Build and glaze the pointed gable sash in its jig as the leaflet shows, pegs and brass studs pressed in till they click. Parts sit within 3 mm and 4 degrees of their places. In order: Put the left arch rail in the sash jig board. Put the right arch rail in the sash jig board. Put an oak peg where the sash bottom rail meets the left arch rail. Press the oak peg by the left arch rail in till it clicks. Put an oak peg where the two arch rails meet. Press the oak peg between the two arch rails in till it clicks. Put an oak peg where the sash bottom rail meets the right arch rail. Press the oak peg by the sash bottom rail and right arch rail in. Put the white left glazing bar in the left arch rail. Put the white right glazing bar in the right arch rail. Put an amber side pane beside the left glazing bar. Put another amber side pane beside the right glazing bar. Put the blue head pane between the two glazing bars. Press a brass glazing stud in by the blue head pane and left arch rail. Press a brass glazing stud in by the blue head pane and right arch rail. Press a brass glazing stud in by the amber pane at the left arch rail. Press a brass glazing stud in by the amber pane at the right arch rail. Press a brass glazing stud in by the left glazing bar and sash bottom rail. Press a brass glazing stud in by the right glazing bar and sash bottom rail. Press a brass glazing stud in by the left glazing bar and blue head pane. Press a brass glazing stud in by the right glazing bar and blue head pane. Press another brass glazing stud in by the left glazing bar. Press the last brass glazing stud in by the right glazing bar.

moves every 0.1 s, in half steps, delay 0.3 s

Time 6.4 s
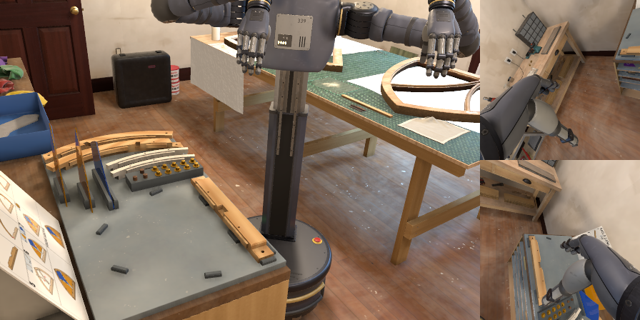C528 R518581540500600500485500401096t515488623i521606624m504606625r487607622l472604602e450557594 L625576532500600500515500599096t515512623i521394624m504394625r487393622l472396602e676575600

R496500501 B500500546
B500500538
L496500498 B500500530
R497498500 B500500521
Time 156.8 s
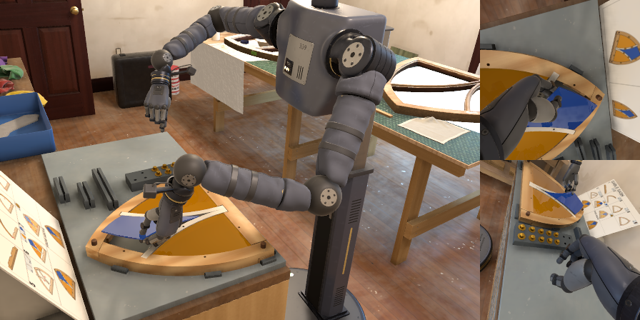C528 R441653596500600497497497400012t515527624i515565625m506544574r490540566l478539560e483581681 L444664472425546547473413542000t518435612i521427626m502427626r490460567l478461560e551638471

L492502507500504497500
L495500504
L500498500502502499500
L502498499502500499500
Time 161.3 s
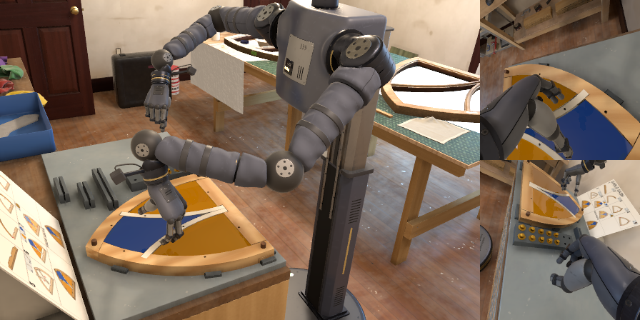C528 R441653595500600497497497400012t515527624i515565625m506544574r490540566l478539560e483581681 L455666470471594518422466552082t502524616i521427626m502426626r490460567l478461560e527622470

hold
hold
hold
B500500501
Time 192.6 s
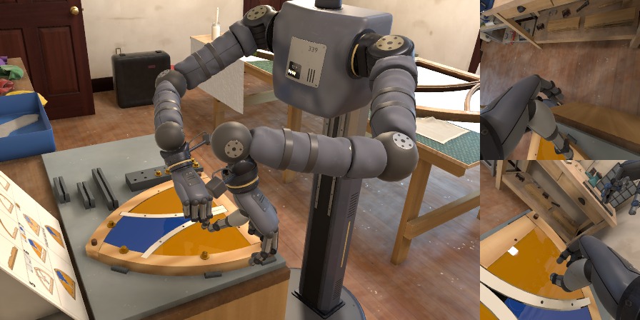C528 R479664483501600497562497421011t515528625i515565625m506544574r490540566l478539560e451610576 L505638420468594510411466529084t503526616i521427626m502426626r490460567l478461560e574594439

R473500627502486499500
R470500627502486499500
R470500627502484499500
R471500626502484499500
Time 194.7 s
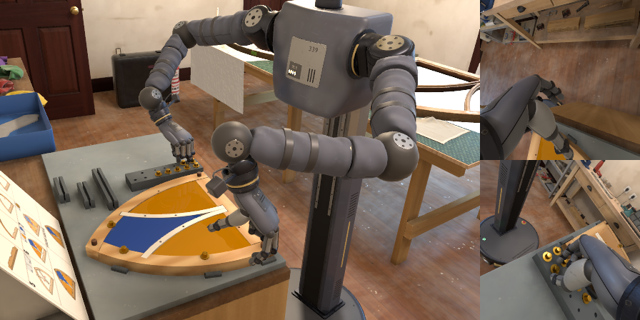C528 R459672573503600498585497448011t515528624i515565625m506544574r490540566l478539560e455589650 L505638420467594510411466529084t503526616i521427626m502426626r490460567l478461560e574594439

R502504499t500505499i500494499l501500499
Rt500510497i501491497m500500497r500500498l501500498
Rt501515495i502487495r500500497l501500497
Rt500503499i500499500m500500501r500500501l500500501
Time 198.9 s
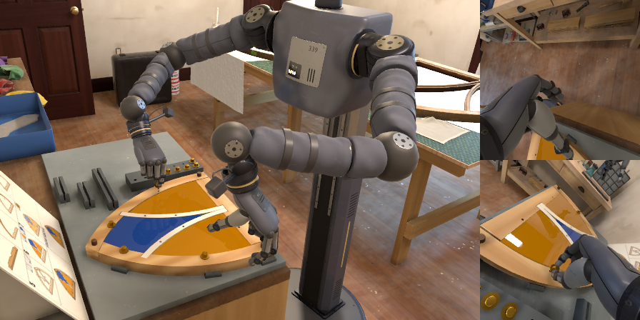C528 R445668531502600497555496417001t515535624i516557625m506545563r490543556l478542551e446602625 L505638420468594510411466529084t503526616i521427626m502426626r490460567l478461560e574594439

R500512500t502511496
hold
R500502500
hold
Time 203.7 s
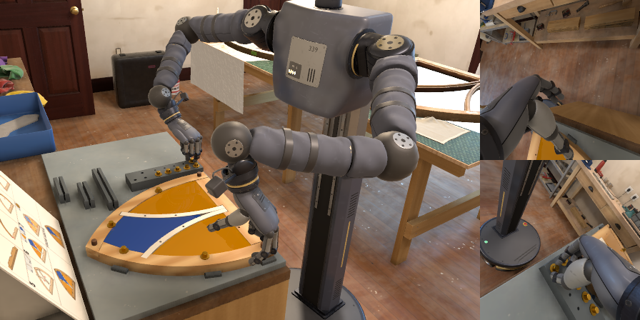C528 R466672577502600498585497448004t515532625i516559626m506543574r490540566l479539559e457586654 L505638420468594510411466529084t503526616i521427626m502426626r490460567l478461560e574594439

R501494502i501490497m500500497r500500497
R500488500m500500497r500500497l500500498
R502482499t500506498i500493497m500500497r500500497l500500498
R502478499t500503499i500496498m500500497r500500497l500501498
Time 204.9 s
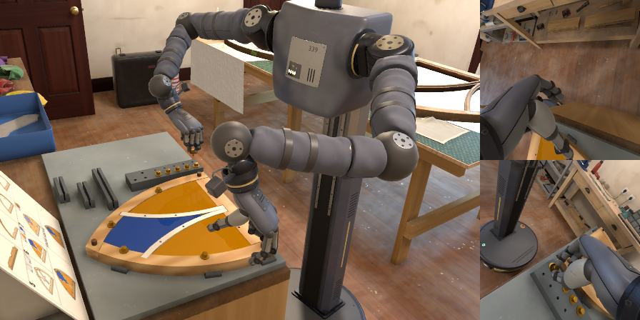C528 R468662573503600498584497446002t515535624i516558625m507544566r490542559l479541553e457584654 L505638420468594510411466529084t503526616i521427626m502426626r490460567l478461560e574594439

R554498376500518500500t501507498i500494498m500500499
R555500378499518498500t501508498i501492498m500500498r500501498l500500499
R555500378497518500500t501508497i501491497m500501497
R557500376498520501500t501510497i502490497r500501498l500501498
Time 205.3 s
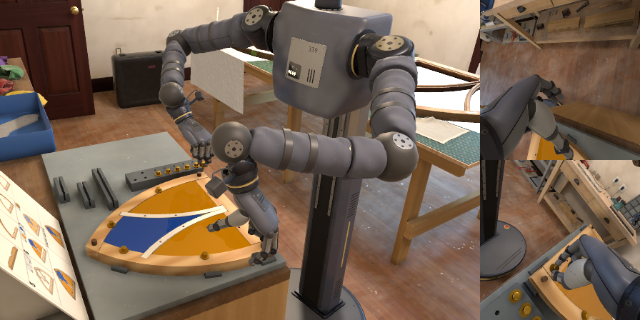C528 R478662548502600498577497436002t515535624i516558625m507545567r490542559l478541553e450597638 L505638420468594510411466529084t503526616i521427626m502426626r490460567l478461560e574595439

R555500378498520501500r500500498
R555500378500518500500m500500499
R555502381500518500500r500500499
R547508393498516501500e530526394
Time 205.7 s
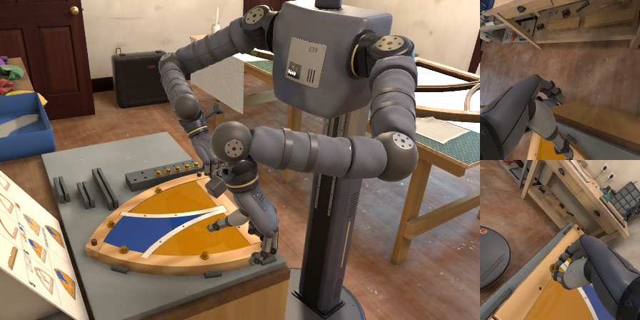C528 R488661525503600498569497428001t515535624i516558625m507545564r490543557l478541552e448610614 L505638420468594510411466529084t503526616i521427626m502426626r490460567l478461560e574595439

R539516413498514501500e531520417
R522528449
R508534482
R499526498
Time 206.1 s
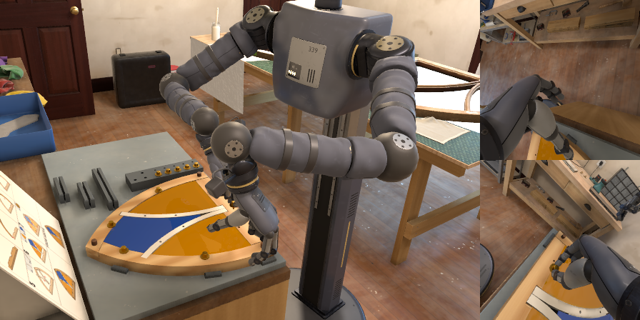C528 R501662496502600498558497419001t515535624i517557625m507545563r490543556l478542551e452618588 L505638420468594510411466529084t503526616i521427626m502426626r490460567l478461560e574595439

Rt501506498i501494498
Rt501503499i500497499m500500501r500500501
Rm500499502r500500502l501499501
Rm500499503r500499502l501499502
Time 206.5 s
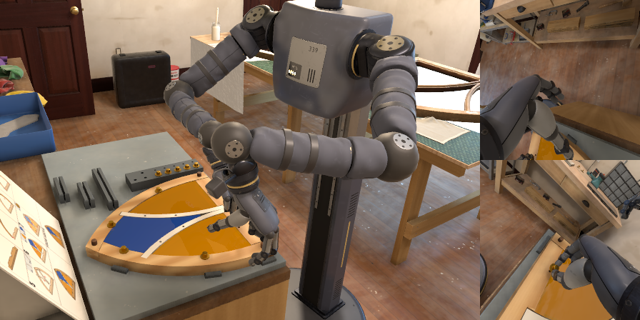C528 R504667489502600497555497417001t515535624i517558625m507545563r490543556l478542551e456621582 L505638420468594510411466529084t503526616i521427626m502426626r490460567l478461560e574594439

R500502500t500504499i500496499r500499502
R498504501
R498506501
R500510500
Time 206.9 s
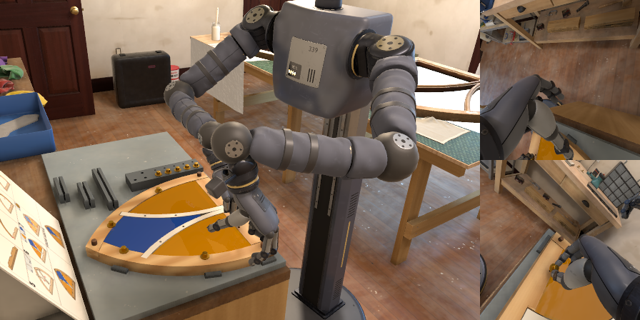C528 R504668489502600497555497417001t516535624i516558625m507544565r490542558l479541552e456621582 L505638420468594510411466529084t503526616i521427626m502426626r490460567l478461560e574594439

R500512500
R501512502
hold
R500502500
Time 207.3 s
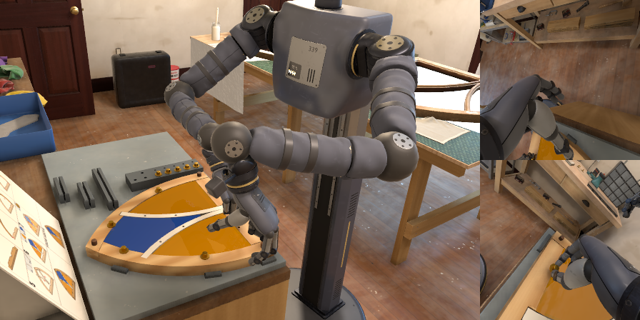C528 R504669489502600497555497417001t516535624i516558625m507544566r490542559l479541553e457621583 L505638420468594510411466529084t503526616i521427626m502426626r490460567l478461560e574594439

hold
hold
R500506500
R500514500m500500501r500500501l500499501
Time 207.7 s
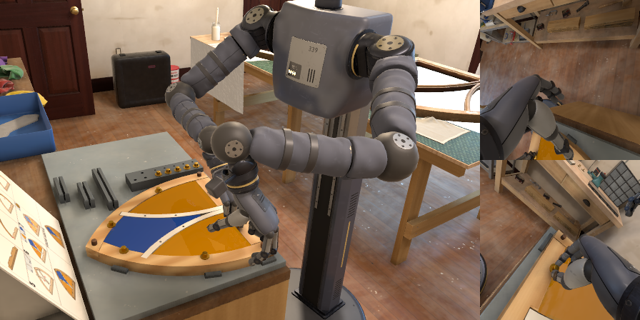C528 R504671489502600497555497417001t516535624i516558625m507544566r490542559l479541553e457622583 L505638420468594510411466529084t503526616i521427626m502426626r490460567l478461560e574594439

R501520502m500500502
R498522501
R498530501t500504499r500500501
R500536503
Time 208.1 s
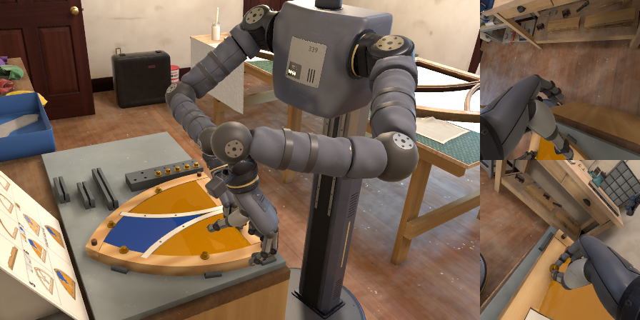C528 R504672489502600497555497417001t516535624i516558625m507544566r490542559l479541553e458622583 L505638420468594510411466529084t503526616i521427626m502426626r490460567l478461560e574594439

hold
R498534501t500505500
R498522501t500505499i501495498m500500499r500500499
R500510503t500506499l500501500
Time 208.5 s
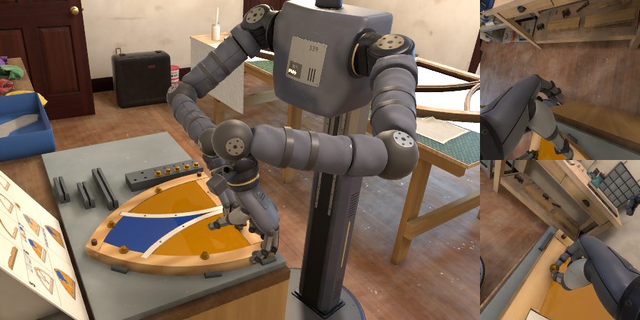C528 R504672489502600496555496417002t516534624i516557625m507544568r490542560l478540554e458623583 L505637421467594510411466529084t503526616i521427626m502426626r490460567l478461560e574594439

R498500501
R498492501i501495499m500500499r500500499
R501484502
R501480502t500504499
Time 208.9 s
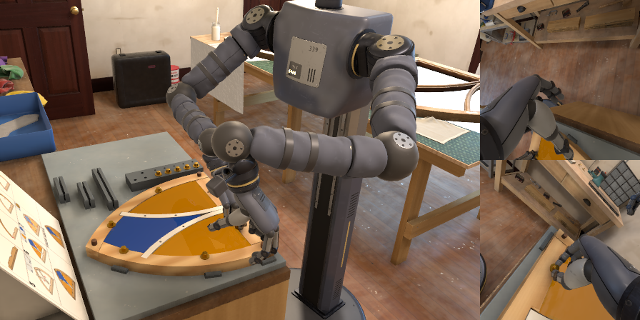C528 R504672489501600497555497417001t515535624i516558625m507544567r490542560l478540554e458622582 L505638420468594510411466529084t503526616i521427626m502426626r490460567l478461560e574595439

R501486502t501504499
Rt500501500
Rt500501500l501500500
Rt499497501i499502501m499499508r500499507l501498506
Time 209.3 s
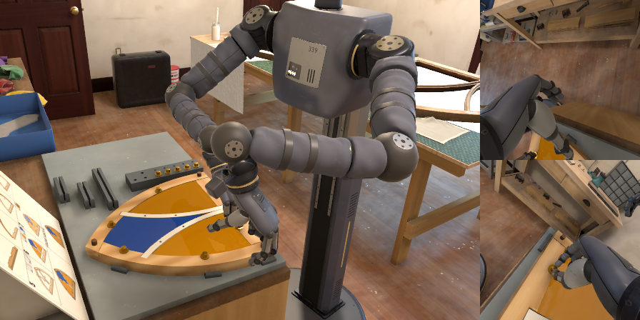C528 R504670489502600497555497417000t515538623i517555625m507544566r490542559l478541554e457622583 L505638420468594510411466529084t503526616i521427626m502426626r490460567l478461560e574594439

R498498501t500499500i500501500m500500504r500499503l500499503
R497482505t500497500i500503500
R488468513500498500500t500494501i499507501m500500502r500500502l500500502
R462474538500494500500t500491501i499511501m500499503r500500502l500500502
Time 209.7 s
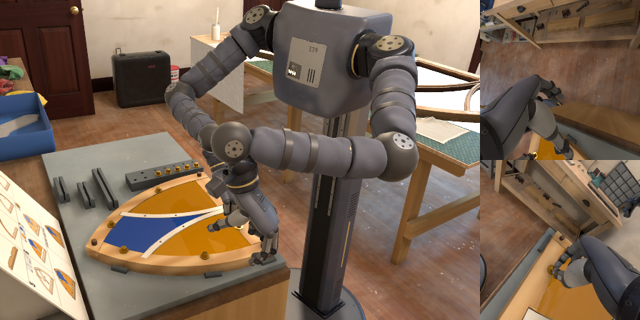C528 R504669489502600497555497417000t515539623i517554624m507544568r490541560l479540555e457622583 L505638420468594510411466529084t503526616i521427626m502426626r490460567l478461560e574594439

R434486565500488500500t500492501i499509501
R417494585500484500500i499505500r500500502l501500501
R411498593500482500500
R410500594502482499500
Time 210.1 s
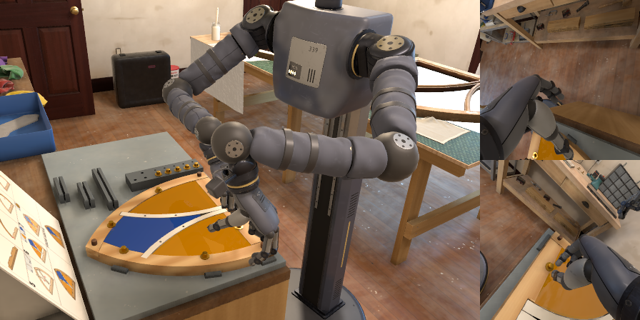C528 R501665493502600497557497418004t515533624i516561625m506543573r490540564l478539559e454619586 L505638420467594510411466529084t503526616i521427626m502426626r490460567l478461560e574594439

R410500594502482499500
R408500593502480499500
R408500593500480500500e495458576
R408498593500482500500
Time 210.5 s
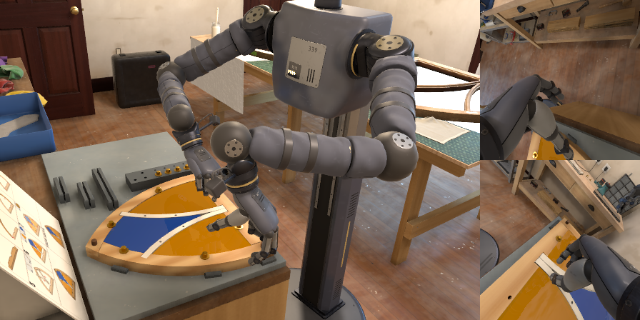C528 R485664510502600497565497424011t515528624i515565625m507543574r490540566l479539560e448611607 L505638420468594510411466529084t503526616i521427626m502426626r490460567l478461560e574594439

R408500593503482500500
R410500594503482500500
R414502590502482499500
R428518573500486500500
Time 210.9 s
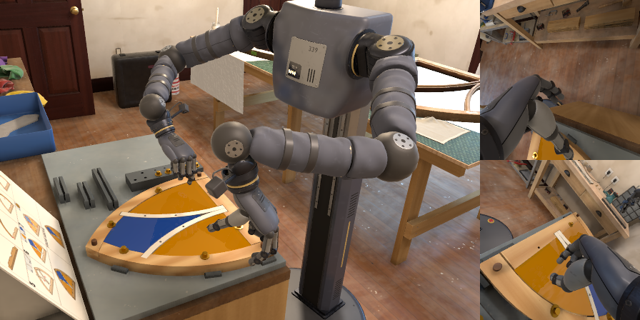C528 R465664530502600497575496434011t515528624i515565625m507543574r490540566l479539560e447603624 L505638420467594510411466529084t503526616i521427626m502426626r490460567l478461560e574594439

R448534553501488502500
R471542528
R491540508
R500524500
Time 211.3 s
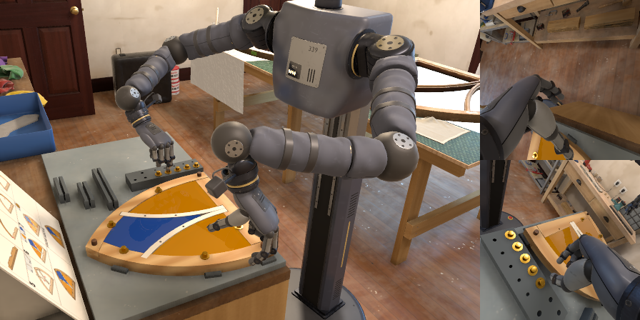C528 R445665551503600497584496445011t515528624i515565625m507543574r490540566l479539560e448599633 L505638420467594510411466529084t503526616i521427626m502426626r490460567l478461560e574594439

R502508499500500500500
hold
hold
Rt499505500i500496500
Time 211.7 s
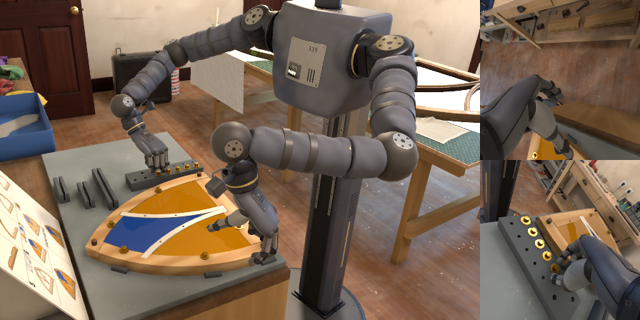C528 R441672554503600498585497448011t515528624i515565625m507543574r490540566l479539560e449601632 L505638420468594510411466529084t503526616i521427626m502426626r490460567l478461560e574594439

R502504499t500506500
R503504500i501495500
Rt500506499i501495500
Rt500503499i500499500
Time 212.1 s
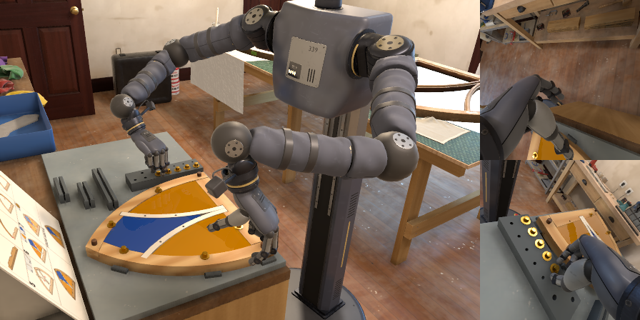C528 R441672554503600498585497448010t515529625i515564625m507543574r490540566l479539560e449601632 L505638420468594510411466529084t503526616i521427626m502426626r490460567l478461560e574594439

Rt500508498i500495498m500501499r500500499l500500499
Rt501511497i501491497m500500497r500500497l500500497
R502502499t501512497i502490497
R502498499m500500497r500500497
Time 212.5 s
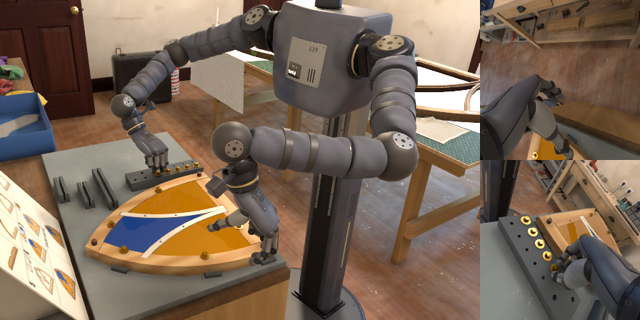C528 R442672554502600498585497448003t515533624i516560625m507543574r490540566l479539560e449601632 L505638420468594510411466529084t503526616i521427626m502426626r490460567l478461560e574594439

R502494499m500500497r500500497l501500497
R500488500i501491497m500500497
R500482500m500500497r500500497
R501478502m500500497r500500497l500500498e495484504
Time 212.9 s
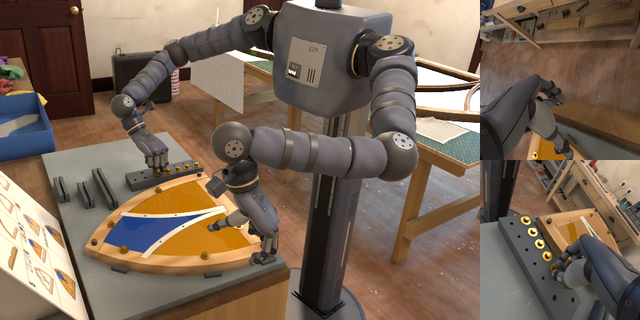C528 R442672554503600498585497448000t515535624i516558625m507543571r490540563l479539557e449601632 L505638420468594510411466529084t503526616i521427626m502426626r490460567l478461560e574594439

R501474502
R503468497m500500497r500501497l500500498
R510466494500504500500
R535472480500512500500
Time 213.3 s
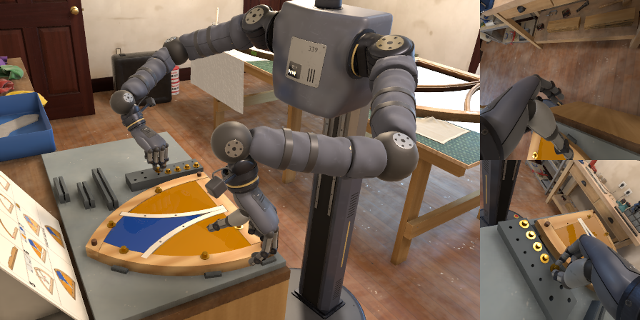C528 R442669554503600498585497448000t515536624i516558625m507544567r491540560l479539554e449599633 L505638420468594510411466529084t503526616i521427626m502426626r490460567l478461560e574594439

R564484463500520500500m500501498r499501499l500501499
R590494448500528500500
R605498441500532500500
R611498438499534498500r500501499l500501499
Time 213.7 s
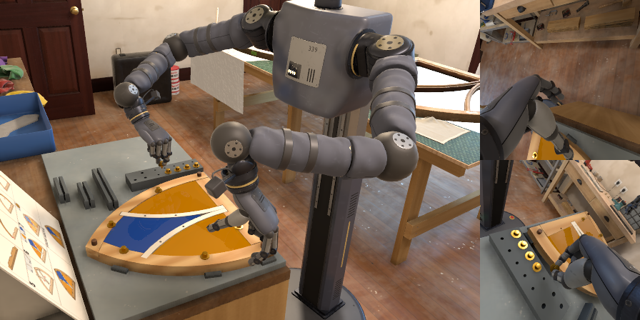C528 R447662551502600498582497443000t515536624i516558625m507544564r491541557l479539552e448597635 L505638420468594510411466529084t503526615i521427626m502426626r490460567l478461560e574594439

R606500439499534498500e497520476
R593508448500530500500
R574518457500522500500
R543526476499514498500
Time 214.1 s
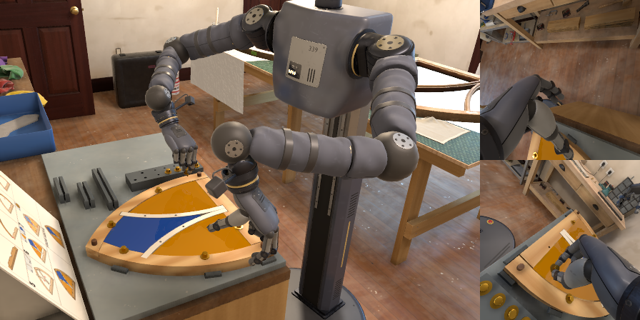C528 R469662539502600498566497425001t515536624i516558625m507545563r490542556l478541551e449599634 L505638420468594510411466529084t503526615i521427626m502426626r490460567l478461560e574594439

R516530491
R503520500
hold
hold
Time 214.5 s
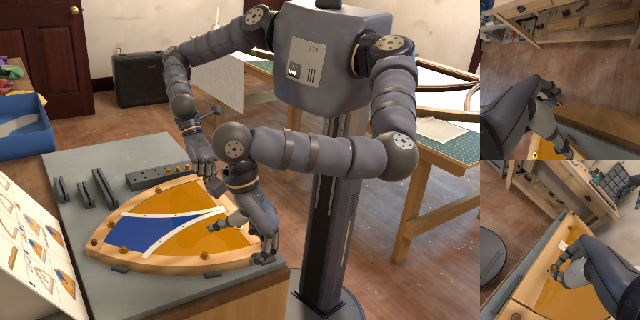C528 R482666531502600498555497417001t515536624i516558625m507545563r490542556l478541551e449605628 L505638420468594510411466529084t503526615i521427626m502426626r490460567l478461560e574594439

R500500500
hold
R500502500
R498506501
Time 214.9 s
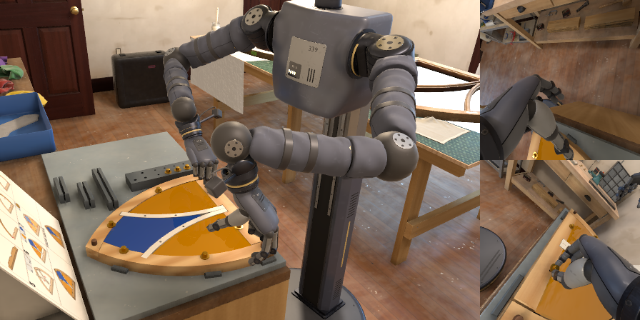C528 R482667531502600497555496417001t515536624i516558625m507545563r490542556l478541551e450607628 L505638420468594510411466529084t503526615i521427626m502426626r490460567l478461560e574594439

R498508501
R500510500
R500512500
R500512500
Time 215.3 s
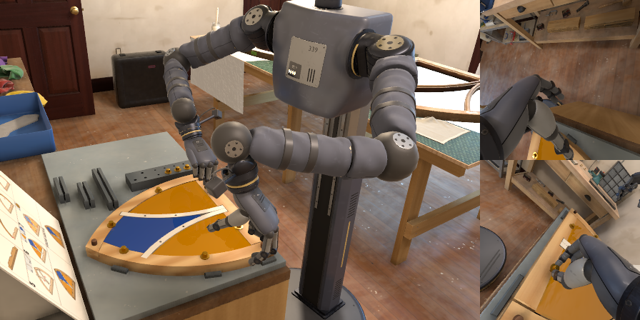C528 R481668531502600497555497417001t515536624i516558625m507545563r490542556l478541551e450607628 L505638420468594510411466529084t503526615i521427626m502426626r490460567l478461560e574594439

hold
R500502500
hold
hold
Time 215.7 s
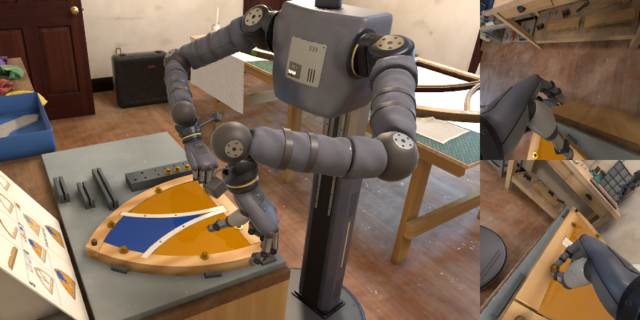C528 R482671531502600497555497417001t515536624i516558625m507545563r490542556l478541551e450608627 L505638420468594510411466529084t503526615i521427626m502426626r490460567l478461560e574594439

R500506500t502508497i501493497r500501500l500501500
R501512502t502507498i501494498
R501518502t502506498
R500524500i501495499
R501530502t501506499m500500501r500500501l501499501
